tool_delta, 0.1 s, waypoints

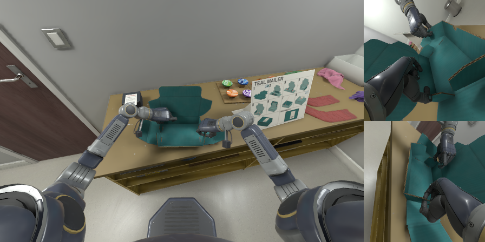R 118 559 352, -1 99 14, -93 -6 37, 0, tips 17 37 106, 19 51 106, 7 45 63, -10 42 56, -22 42 51. L -79 548 440, 23 89 40, -97 25 -1, 29, tips 16 -16 107, 16 -78 107, 6 -44 74, -10 -40 66, -21 -39 60. Base. Head -1 51. Camera 1417, 0 78 63, 100 0 0

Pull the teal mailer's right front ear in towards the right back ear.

R489507508504507500500t504519488i504484488m500500500r500500501l501499501 L502503508501502499502t503502500i500500500m500500501r500500500l500500500 B500500500 E497500
